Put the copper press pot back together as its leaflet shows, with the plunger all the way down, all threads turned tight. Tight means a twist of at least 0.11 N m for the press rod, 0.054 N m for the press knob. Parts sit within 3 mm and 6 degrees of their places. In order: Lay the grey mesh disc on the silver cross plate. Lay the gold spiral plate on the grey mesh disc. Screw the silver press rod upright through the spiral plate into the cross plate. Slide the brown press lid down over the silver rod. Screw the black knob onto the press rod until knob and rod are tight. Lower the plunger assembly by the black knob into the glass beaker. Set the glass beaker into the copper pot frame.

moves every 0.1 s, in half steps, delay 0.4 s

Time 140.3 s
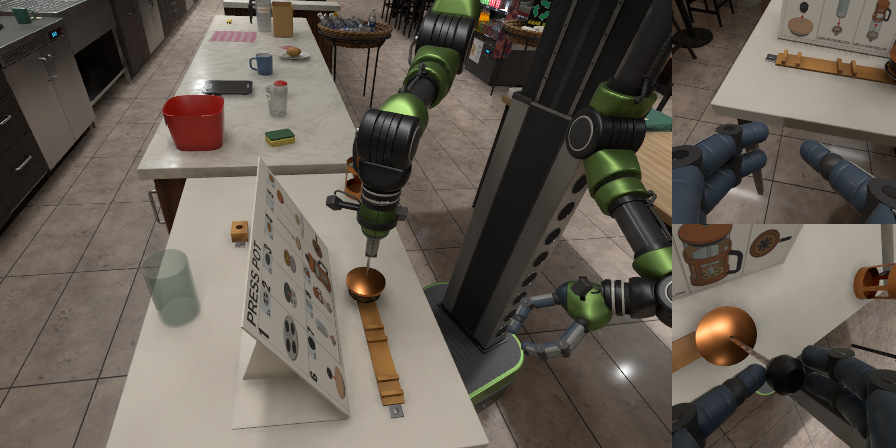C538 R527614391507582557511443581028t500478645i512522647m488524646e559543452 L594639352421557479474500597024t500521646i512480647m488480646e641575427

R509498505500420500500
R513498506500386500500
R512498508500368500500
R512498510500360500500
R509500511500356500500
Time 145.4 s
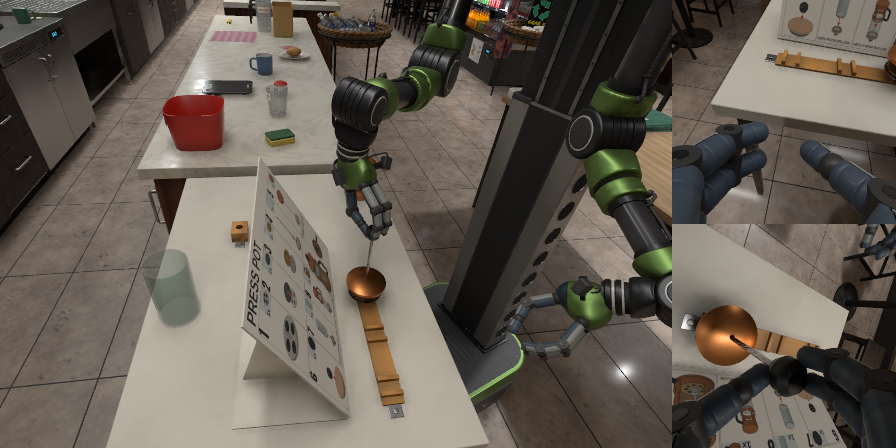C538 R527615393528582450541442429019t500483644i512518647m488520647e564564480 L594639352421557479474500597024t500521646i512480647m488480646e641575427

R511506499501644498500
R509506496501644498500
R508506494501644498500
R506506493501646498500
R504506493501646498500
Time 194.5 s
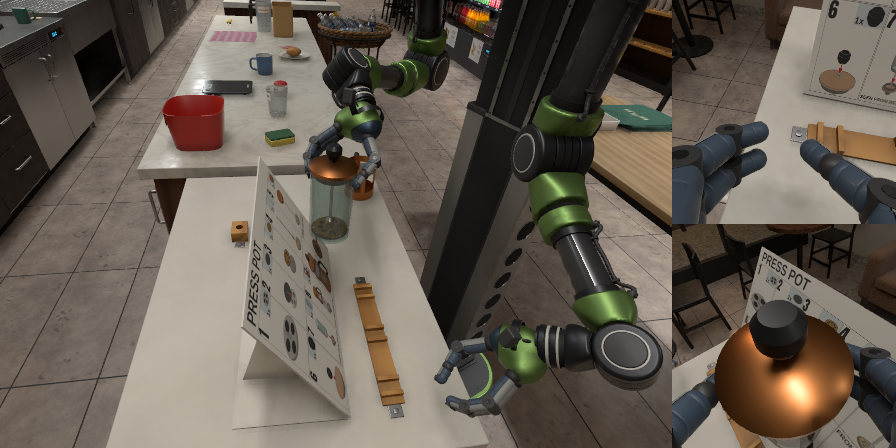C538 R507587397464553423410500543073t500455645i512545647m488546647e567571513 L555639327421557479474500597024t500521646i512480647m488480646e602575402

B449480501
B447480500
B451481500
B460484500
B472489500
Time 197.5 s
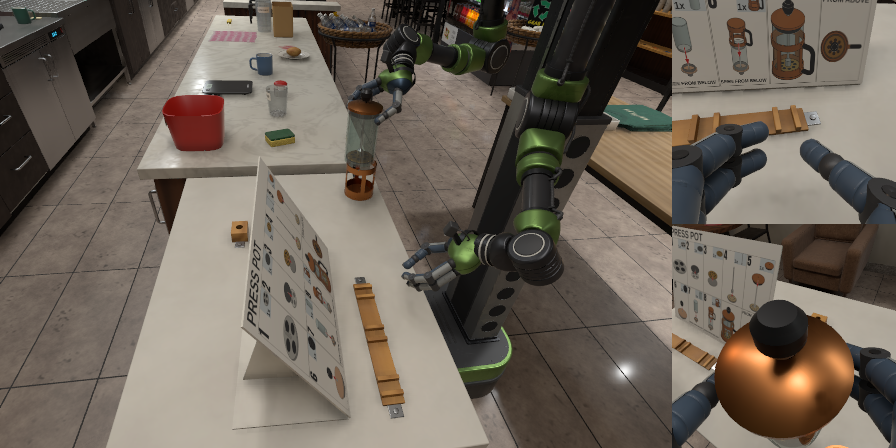C538 R524591475435553446437500577073t500455645i512545647m488546647e624571561 L550639390418557507509500600024t500521646i512480647m488480646e619575445

R486510513
R496502505499506502500
hold
hold
hold
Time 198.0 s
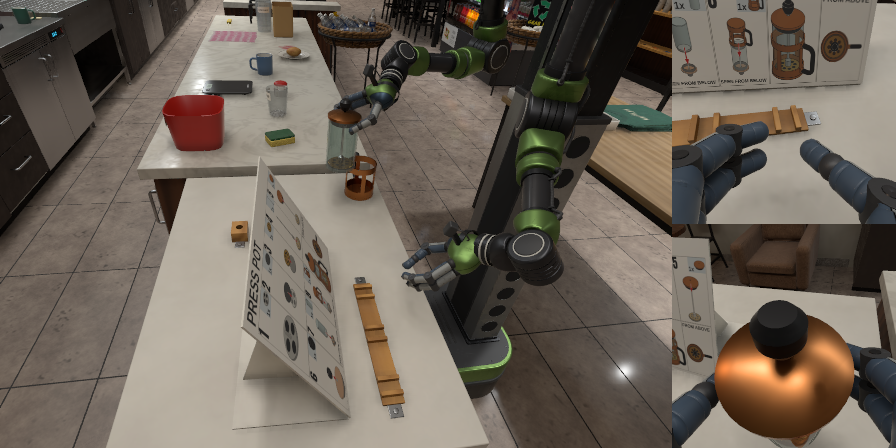C538 R514599482424553464457500590073t500455645i512545647m488546647e624571561 L550639390418557507509500600024t500521646i512480647m488480646e619575445

R512498510
R524498519501500498500
R545498538
R563496551501500498500
R572498560501500498500
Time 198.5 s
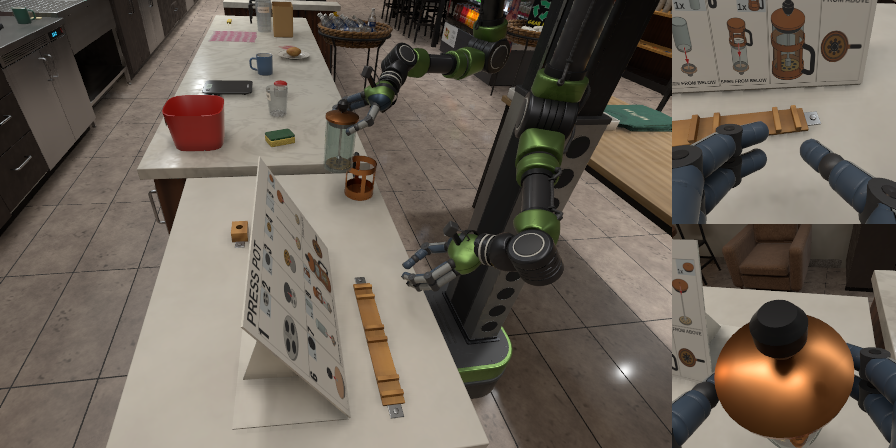C538 R513599482423553465459500591073t500455645i512545647m488546647e624571561 L550639390418557507509500600024t500521646i512480647m488480646e619575445

R571500559502500499500
R555504547
R537508529501500498500
R517514515
R507518506
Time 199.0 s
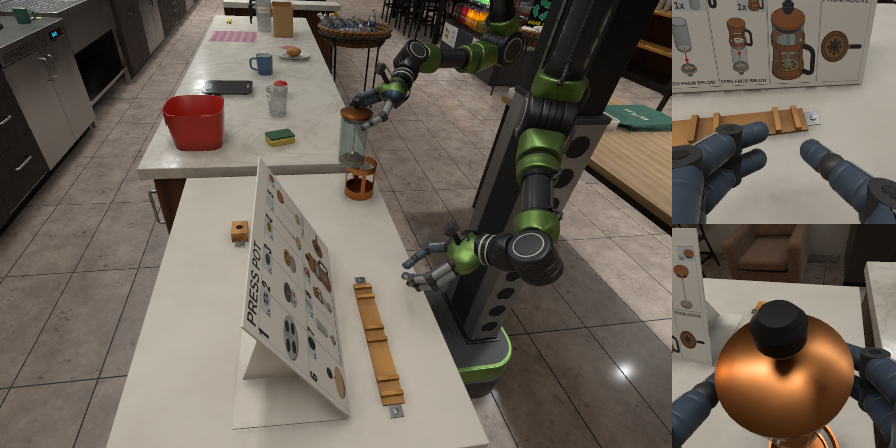C538 R525599492423554465459500591073t500455645i512545647m488546647e635566566 L550639390418557507509500600024t500521646i512480647m488480646e619575445

R501520502
R501520502
R502524501
R504528501
R502538501
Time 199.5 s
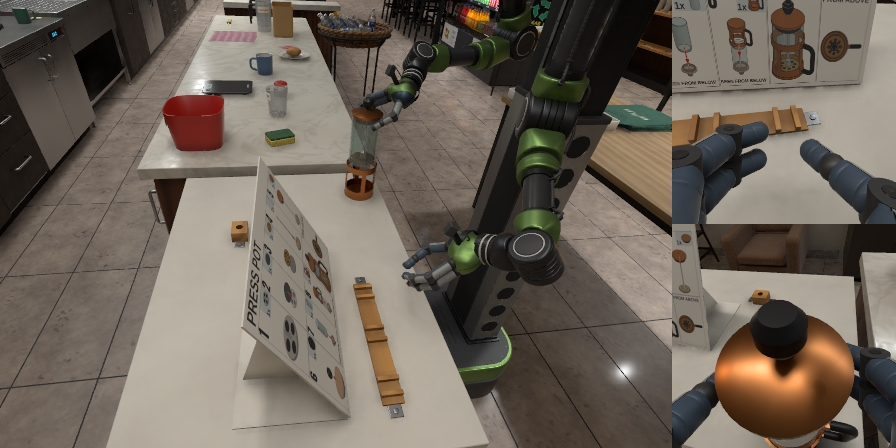C538 R531603497424555465459500591073t500455645i512545647m488546647e644562567 L550639390418557507509500600024t500521646i512480647m488480646e619575445

R502548501
R502556501
R502560501
R501560502
R501558502
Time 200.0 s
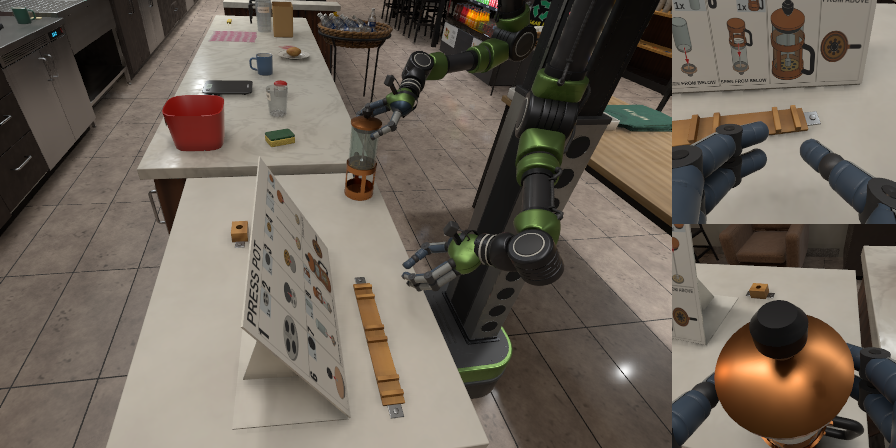C538 R531610497424555465459500591073t500455645i512545647m488546647e643562567 L550639390418557507509500600024t500521646i512480647m488480646e619575445

R501548502
R502536501
R502522501
R504516501
R502510501
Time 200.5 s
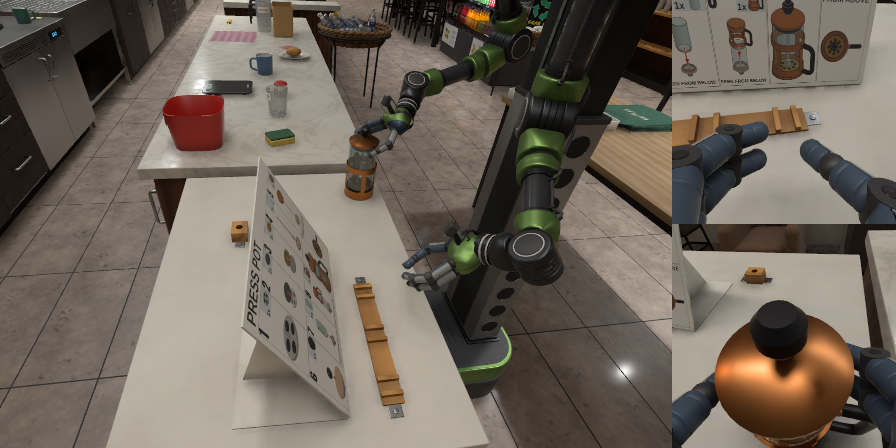C538 R531623497424555465459500591073t500455645i512545647m488546647e640564566 L550639390418557507509500600024t500521646i512480647m488480646e619575445

R502506501
hold
hold
R502498501500500500500
hold
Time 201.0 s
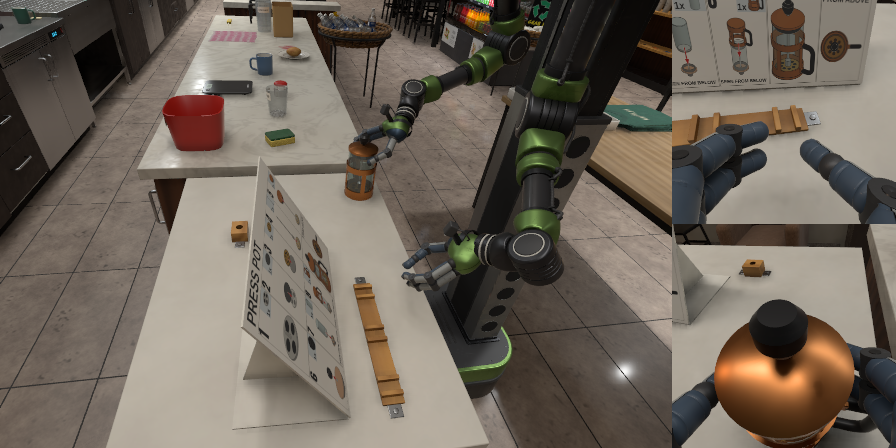C538 R531628497424555465459500591073t500455645i512545647m488546647e639565565 L550639390418557507509500600024t500521646i512480647m488480646e619575445

hold
hold
hold
hold
hold
hold
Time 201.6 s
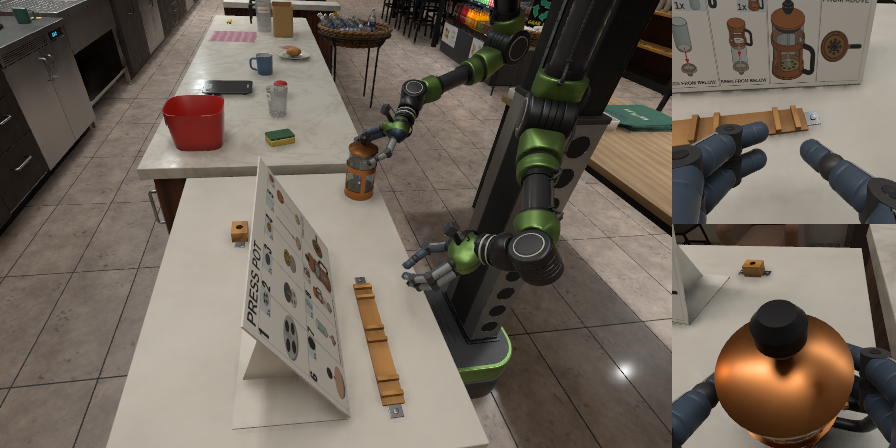C538 R531628497424555466459500591073t500455645i512545647m488546647e639565565 L550639390418557507509500600024t500521646i512480647m488480646e619575445

Rt500520498m500483499
Rt500510500i500492500m500492500
Rt500499500i500501500m500501500
Rt500498500i500502500m500502500
Rt500497500i500503500m500503500
Rt500497500i500503500m500503500
Rt500491500i500508500m500508500
Rt500487500i500512500m500512500
Ri500510500m500509500
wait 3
Rm500501500
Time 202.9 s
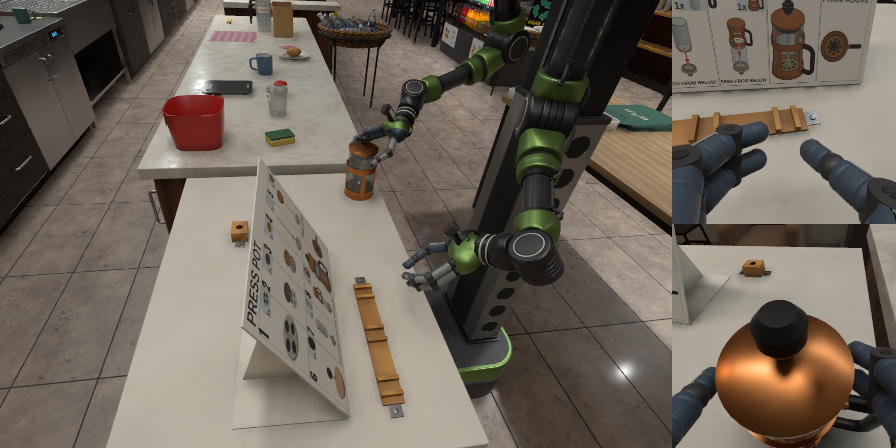C538 R531628497424555465459500591100t500441645i512558647m488558647e639565565 L550639390418557507509500600024t500521646i512480647m488480646e619575445

hold
R500500500
hold
R498500501
hold
R499500502
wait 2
R507500504
R516500509
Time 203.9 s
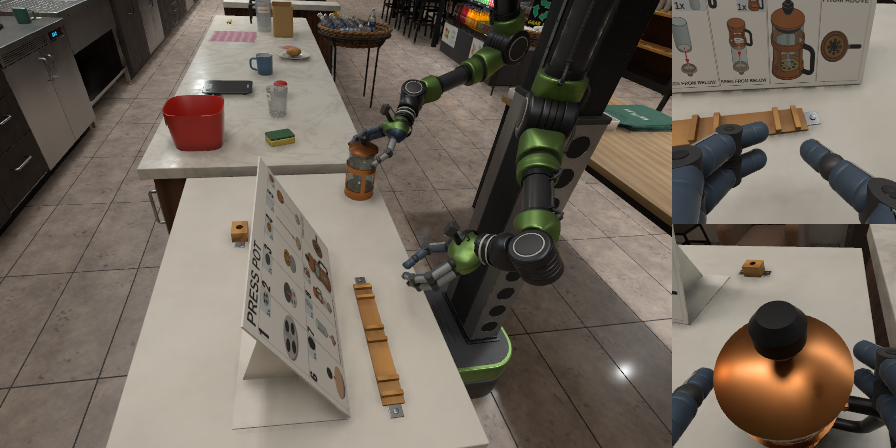C538 R530628497424555465459500591103t500439645i512560647m488560647e639565565 L550639390418557507509500600024t500521646i512480647m488480646e619575445

R531496515
R544490521
R557484526
R567480529
R570474532
R570468532
R570452532500500500500
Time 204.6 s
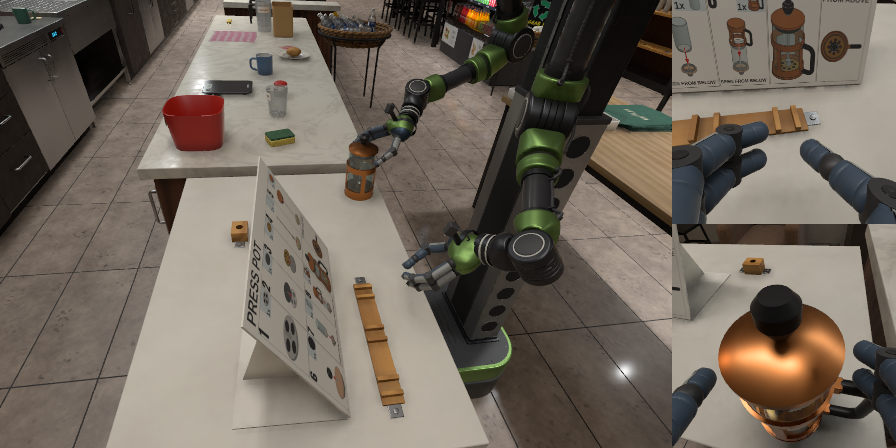C538 R536627499424555466459500591103t500439645i512560647m488560647e645561567 L550639390418557507509500600024t500521646i512480647m488480646e619575445

R570440530
R565430529
R557428526
R542442520
R528460512
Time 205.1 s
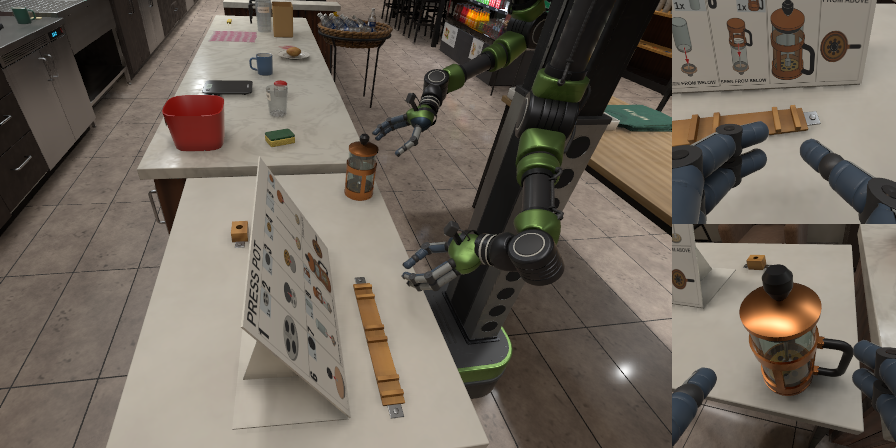C538 R550621506424555466459500591103t500439645i512560647m488560647e656552572 L550639390418557507509500600024t500521646i512480647m488480646e619575445

R513478506
hold
hold
hold
hold
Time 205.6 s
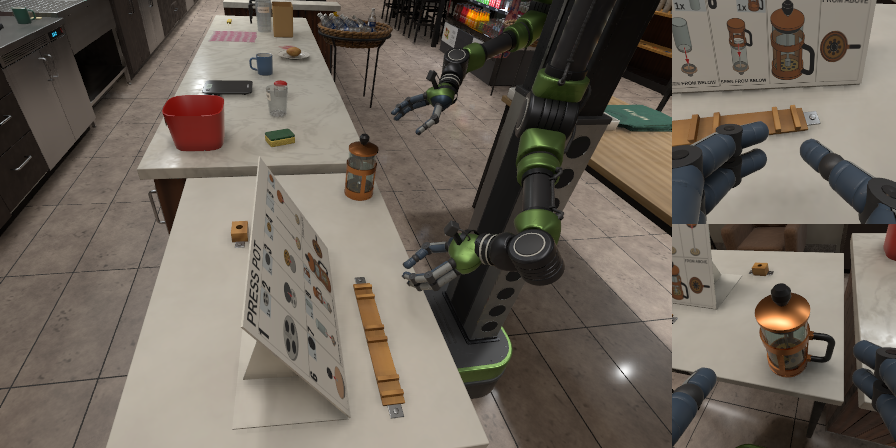C538 R562607511424555466459500591103t500439645i512560647m488560647e669539575 L550639390418557507509500600024t500521646i512480647m488480646e619575445

hold
hold
hold
R500500500
hold
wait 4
